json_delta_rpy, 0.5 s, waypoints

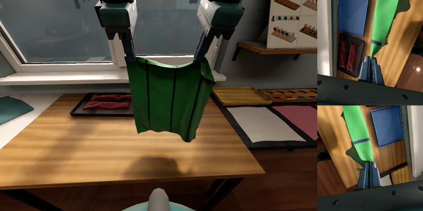R 454 -110 367, 33 7 -94, 94 0 33, 2. L 450 75 367, 34 0 -94, -94 -1 -34, 2. Base. Head 0 37. Camera 116 0 453, 80 0 -60, 0 -100 0

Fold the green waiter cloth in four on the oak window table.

{"right": {"position": {"x": 0.0, "y": 0.0, "z": 0.1}, "rotation": {"roll": 0.0, "pitch": 0.0, "yaw": -0.1}, "grip": 0.00}, "left": {"rotation": {"roll": 0.1, "pitch": -0.2, "yaw": -0.2}, "grip": 0.01}}
